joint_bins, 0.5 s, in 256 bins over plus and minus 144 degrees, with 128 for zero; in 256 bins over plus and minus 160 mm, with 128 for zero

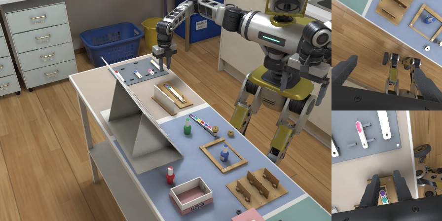R joints 101 111 -108 124 -97 86 -58, 248 -459 65, 0 0 -100, -95 31 0, 28. L joints -19 136 36 107 -47 85 -142, 375 255 302, 0 0 -100, 0 -100 0, 110. Torso joints 369. Base. Camera 1351 576 950, -58 -54 -61, -68 73 -1

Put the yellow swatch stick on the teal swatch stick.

128 136 129 116 127 127 109 65 128 128 128 128 128 128 128 255 128 128 128 128
